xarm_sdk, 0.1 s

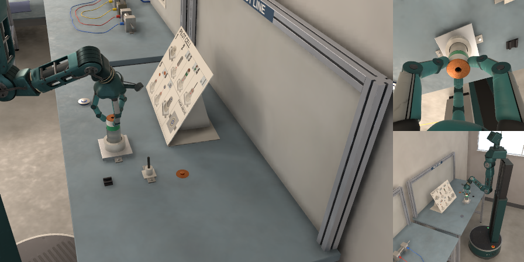R 315 -139 127, -1 0 -100, -97 -25 0, 37, tips 0 -28 152, 23 13 152, -22 13 152. Base. Camera -298 -1124 887, 58 57 -58, 72 -69 4
arm.set_servo_cartesian([314.9, -138.8, 127.1, 179.8, 0.3, -75.6])
arm.set_gripper_position(210)
arm.move_thumb(0.0, -27.6, 152.3)
arm.move_index(23.3, 13.5, 152.5)
arm.move_middle(-21.8, 12.6, 151.9)
base.move(0.0, 0.0, 0.0)

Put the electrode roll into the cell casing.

arm.set_servo_cartesian([315.0, -138.8, 109.0, 179.9, 0.1, -75.5])
arm.set_gripper_position(127)
arm.move_thumb(0.0, -23.6, 151.3)
arm.move_index(19.3, 10.5, 151.5)
arm.move_middle(-17.8, 10.6, 150.8)
